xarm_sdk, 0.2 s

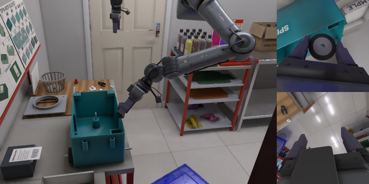R 501 -329 344, 0 0 -100, 0 -100 0, 94. L 284 557 221, 56 34 -76, 5 90 44, 69. Base. Camera 133 1425 795, 9 -87 -48, -99 -13 4
right.set_servo_cartesian([501.2, -328.9, 343.8, 180.0, 0.1, -0.1])
right.set_gripper_position(850)
left.set_servo_cartesian([283.8, 556.7, 221.3, 149.7, 28.8, 161.2])
left.set_gripper_position(623)
base.move(0.0, 0.0, 0.0)

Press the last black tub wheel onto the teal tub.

right.set_servo_cartesian([501.4, -328.7, 343.8, 180.0, 0.0, -0.1])
left.set_servo_cartesian([272.6, 563.3, 220.3, 152.6, 31.6, 167.2])
left.set_gripper_position(514)
base.move(-0.1, 0.2, 0.0)
